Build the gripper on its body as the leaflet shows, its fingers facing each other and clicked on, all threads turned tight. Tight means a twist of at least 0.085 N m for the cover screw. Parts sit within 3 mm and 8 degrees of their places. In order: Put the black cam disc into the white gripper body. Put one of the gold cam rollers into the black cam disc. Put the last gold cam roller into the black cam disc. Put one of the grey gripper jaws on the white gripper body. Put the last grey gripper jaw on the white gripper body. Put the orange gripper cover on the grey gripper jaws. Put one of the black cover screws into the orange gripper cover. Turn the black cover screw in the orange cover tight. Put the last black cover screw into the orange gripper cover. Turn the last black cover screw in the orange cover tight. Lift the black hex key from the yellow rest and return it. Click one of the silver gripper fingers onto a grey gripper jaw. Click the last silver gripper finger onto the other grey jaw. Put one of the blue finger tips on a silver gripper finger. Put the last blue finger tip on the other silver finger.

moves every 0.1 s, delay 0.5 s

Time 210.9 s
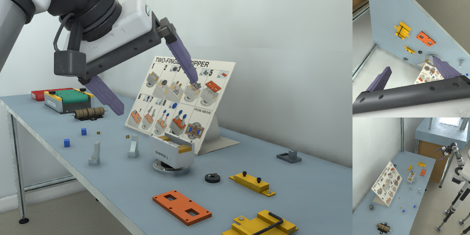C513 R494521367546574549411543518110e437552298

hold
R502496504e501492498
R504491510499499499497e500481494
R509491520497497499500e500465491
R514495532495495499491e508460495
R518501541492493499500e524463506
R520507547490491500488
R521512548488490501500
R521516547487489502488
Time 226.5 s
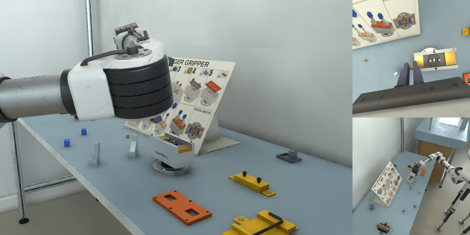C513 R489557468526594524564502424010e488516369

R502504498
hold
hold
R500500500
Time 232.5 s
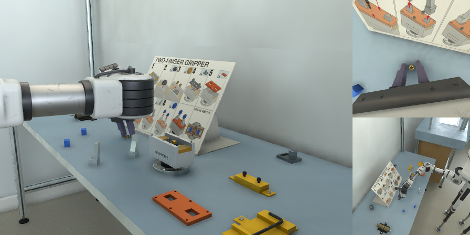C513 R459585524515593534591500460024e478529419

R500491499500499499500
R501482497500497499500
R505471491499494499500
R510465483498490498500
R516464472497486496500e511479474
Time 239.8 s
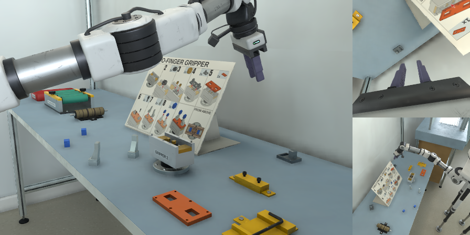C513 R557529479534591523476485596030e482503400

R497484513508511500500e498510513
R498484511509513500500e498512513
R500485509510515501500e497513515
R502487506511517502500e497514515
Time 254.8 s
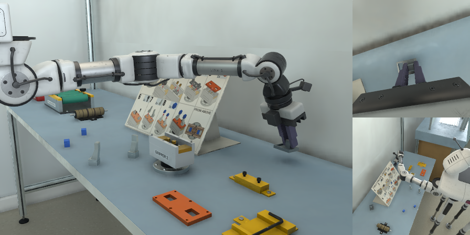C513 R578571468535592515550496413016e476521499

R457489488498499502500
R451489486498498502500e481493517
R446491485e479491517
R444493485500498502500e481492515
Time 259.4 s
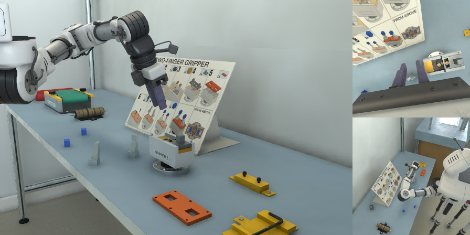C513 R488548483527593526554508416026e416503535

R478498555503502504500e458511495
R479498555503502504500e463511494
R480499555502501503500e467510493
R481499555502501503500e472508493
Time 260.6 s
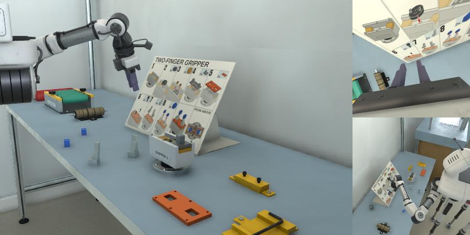C513 R462546550516593533546522414029e366517533

R495500541502500501500e505498502
R497501534e508499503
R499501525
R500500516
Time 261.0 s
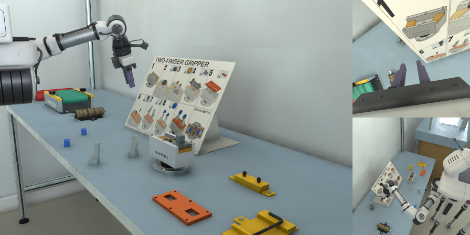C513 R456546573514593534544525414029e363518532

R501499508
hold
hold
hold
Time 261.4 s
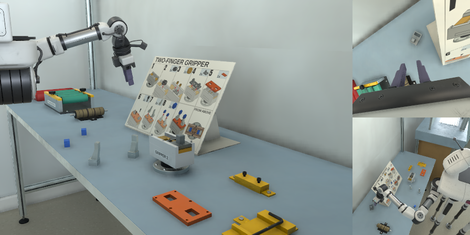C513 R453546588513593535543526414029e365518533

R506505503498503500500
R512510506496508500500
R516515508493515499500
R517517507491521498500
R517517506490526497500
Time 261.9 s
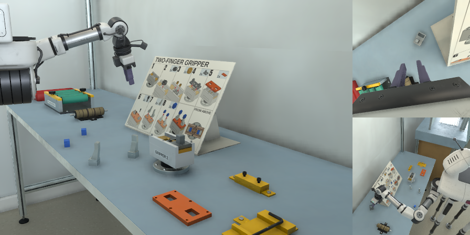C513 R453546592513593535543527414029e367518533

R517518505489528496500
R516518505490528494500e522512506
R516520505491527493500e524512505
R516523507493522493500e524514503
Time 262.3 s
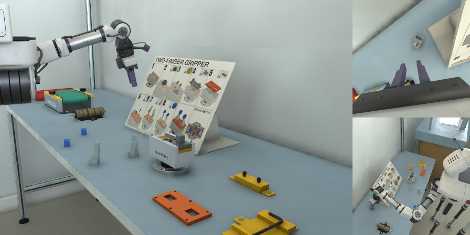C513 R457550594517594528534522408029e371520535

R516528507495516494500e524516503
R512528507498509496500e515512501
R508525505e508510500
R504516503e504508500
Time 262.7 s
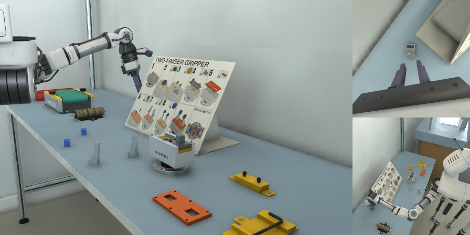C513 R464557596529596505497506400029e380527538

R502510501
R500504501
hold
hold
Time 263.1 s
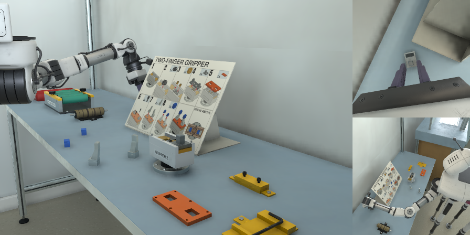C513 R470568599536593489473499404029e389532539

hold
R501506500
R501512499
R501517499
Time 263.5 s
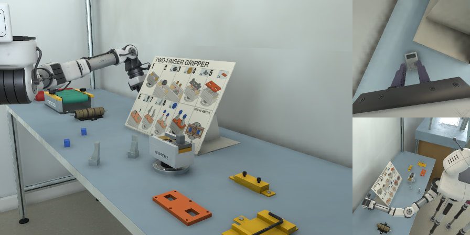C513 R471572599536593490473500404029e390535539

R500518499
R500515499
R500511500
R500506500
R500503500
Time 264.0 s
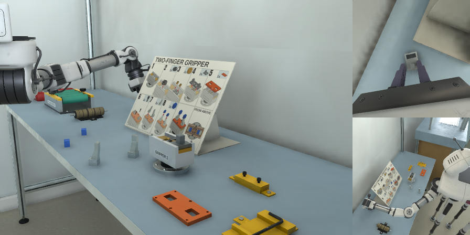C513 R472575599536593490473500404029e390536539

hold
R500500500500500500471
hold
hold
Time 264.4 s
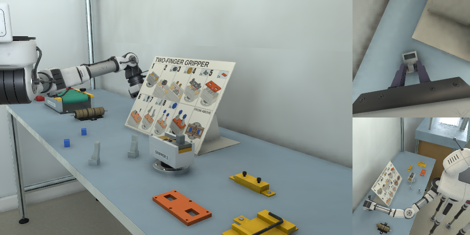C513 R472581599536593490473500404029e389539539

hold
hold
hold
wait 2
R495491500
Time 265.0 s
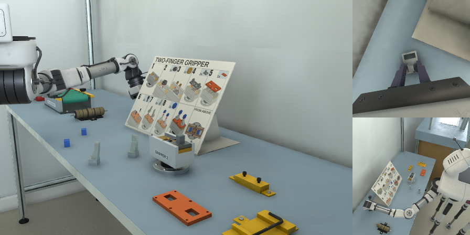C513 R472582599536593490473500404029e390540539

R489483499
R480476497500501500500e481489498
R474475493e475490497
R469475488500502500500e470492496
R469477483500502500500e468496494
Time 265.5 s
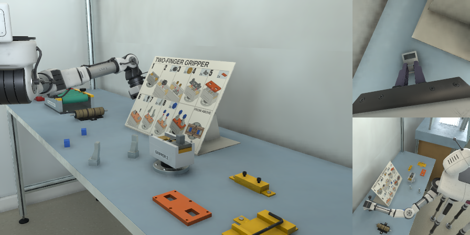C513 R472582599536593490473500404016e390540539

R471479479500503501500e469498492
R473481475500504501500e469497491
R475481468499505500500e468499489
R477481462499505500500e467499487
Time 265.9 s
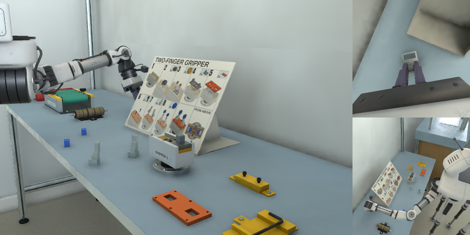C513 R463572597536593490472500404016e383536538

R482481454499507500500
R487482447499508501500
R493485442500509501500
R498486441500510500500e484501491
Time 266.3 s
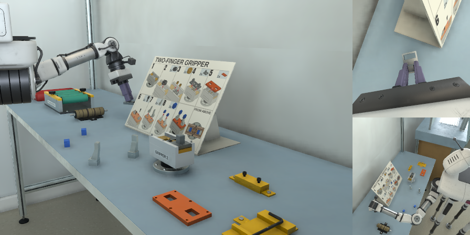C513 R451564588535593489468501405016e370535534

R505488441499510500500e487497493
R509490441499510500500e489484495
R514492441499510500500e494483498
R517493441499511500500e502489502
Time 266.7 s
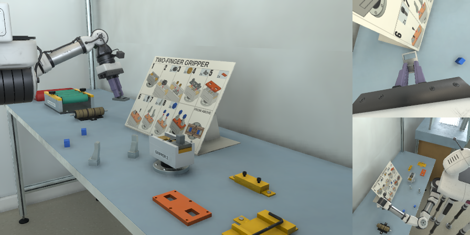C513 R444557568533593486459500409016e357536529

R521494442499511500500e511494507
R523496443499511500500e516495510
R525498443499510500500e523496513
R527498444498510499500e527494514
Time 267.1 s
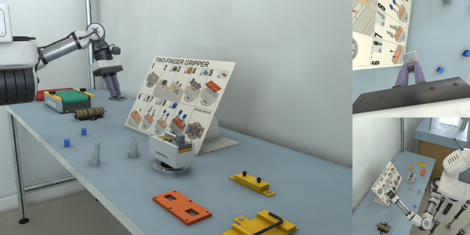C513 R446552545530594482447501415016e351534525

R529499445498510499500
R530500447499509499500
R531501448499508499500
R532502448499507499500
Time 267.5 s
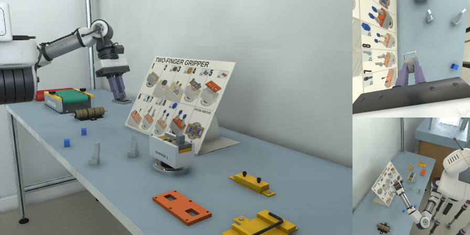C513 R455551521527594478435500424016e354530527

R533504449499507499500
R534506450499506499500
R534508452499504499500
R532510456500503499500e555492501
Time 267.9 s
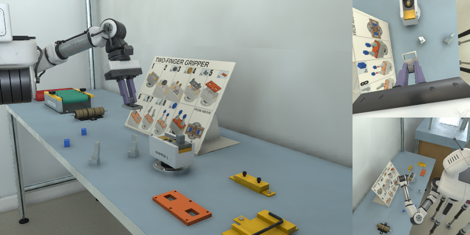C513 R466551500524593473426500433016e367527534

R527512464500502500500e546494499
R521512474e534498498
R513509485e518500499
R507507492e508501500
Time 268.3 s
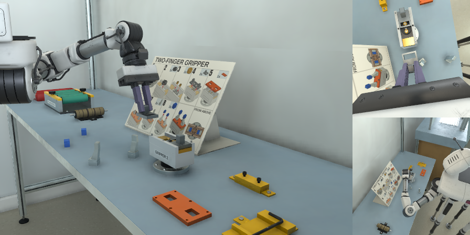C513 R480553479522593470420500440016e388525539

Re503501500
R501501499
hold
hold
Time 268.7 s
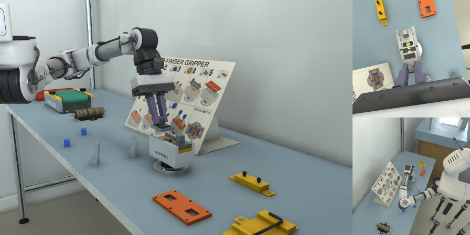C513 R489557467521593470419500442016e408523540

R500503499500501499500
R500507498
R500509499
R500508500
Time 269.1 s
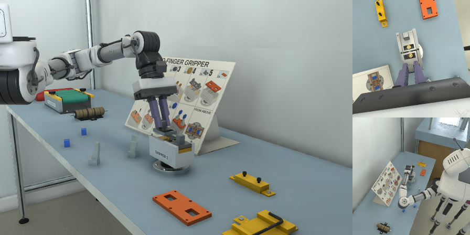C513 R491559464522593470419500442016e410523539

R500507500
R500510500
hold
R500509500
hold
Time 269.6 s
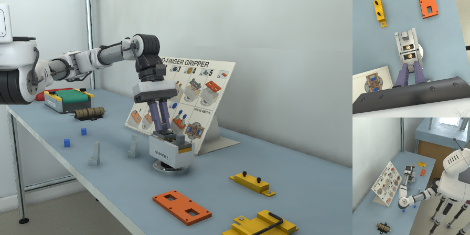C513 R491561464522593469418501443016e410525539

hold
R500502500
R500496500e502495500
R500493500e501491500
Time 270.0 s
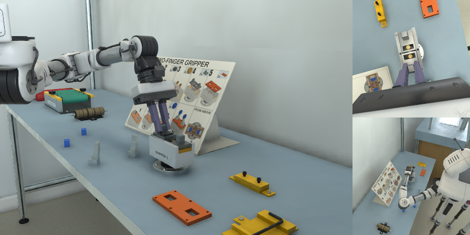C513 R491562464524592470418502442016e409525540

R500491500e501494500
Re500497500
R500497500
R500499500
hold
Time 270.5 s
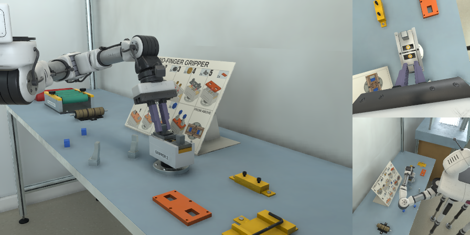C513 R491562464522592469418501443016e410525540

hold
R500503500
R500507500499499500500
R500509500
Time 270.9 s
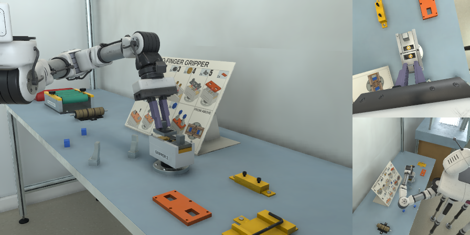C513 R491559464522593469418500443016e410523539

R500508500
R499507500
R499510500
hold
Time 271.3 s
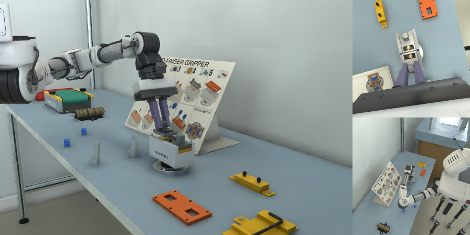C513 R491560464522593469418500443016e410523539

R500509500
hold
hold
R500502500
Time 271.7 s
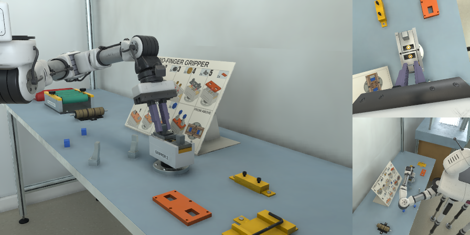C513 R491562464524592469419502442016e409525540

R500497500
R500493500
R499491499
R499494500
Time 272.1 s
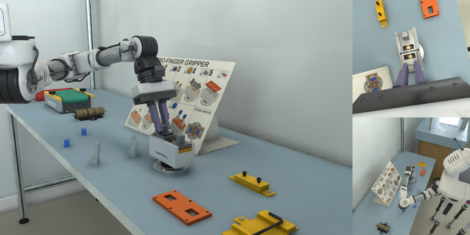C513 R491562464524592469419502442016e409525540

R500498500
hold
hold
R500503500
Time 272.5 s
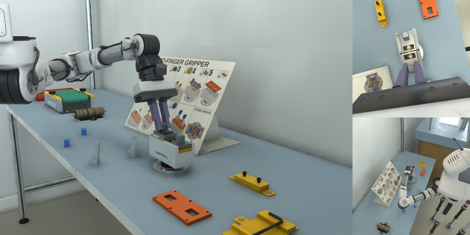C513 R492561464522592469419500442016e410525540

R499507500499500499500
R499509500
R499508500
R500507500e499501500
R500506500e499500500
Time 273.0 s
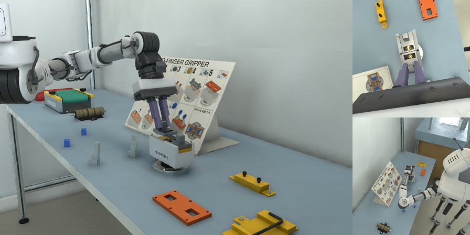C513 R491559464522592469419500442016e410524539

Re500499500
hold
hold
hold
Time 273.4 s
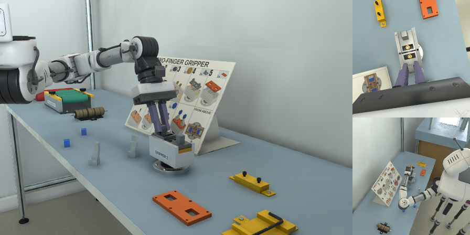C513 R491562464523592468419500442016e409527540

R500501500500500500510
R500501500500500500506
hold
hold
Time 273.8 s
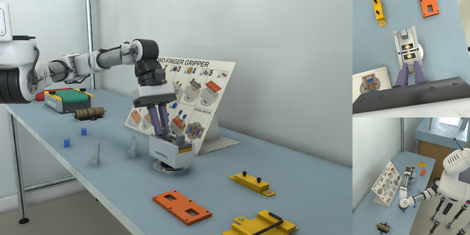C513 R491564464523592468419500442016e409526540

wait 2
R500499500
R500493500
R500487500
R500484500
R500487500
R500492500
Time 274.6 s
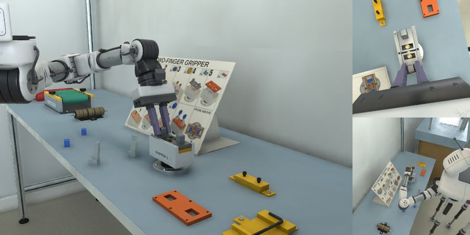C513 R491564464523592468419500442022e409526540

hold
hold
hold
B499499500
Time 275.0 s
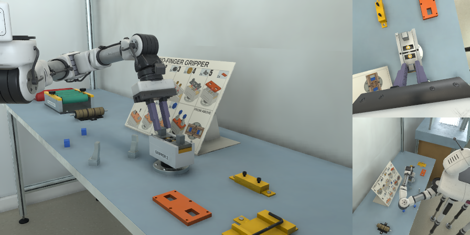C513 R491560464523592468419500442022e409525540

B498495500
B495490500
B492484500
B488478500
B486473500
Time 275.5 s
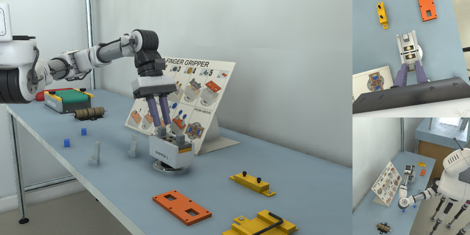C513 R491558464523592468419500442022e409524540

B484469500
B482466499
B480462499
B479459500
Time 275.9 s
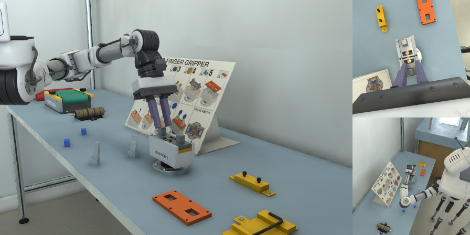C513 R492558460523592468419500442022e410524536

B478457500
B477456500
B476455499
B476454500
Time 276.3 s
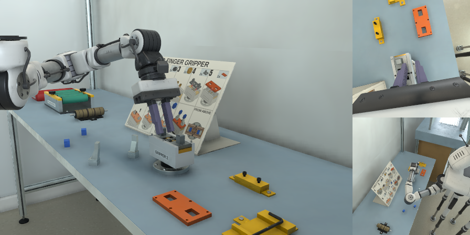C513 R494558446523592468419500442022e412524522

B477455500
B478457500
B479460499
B480462499
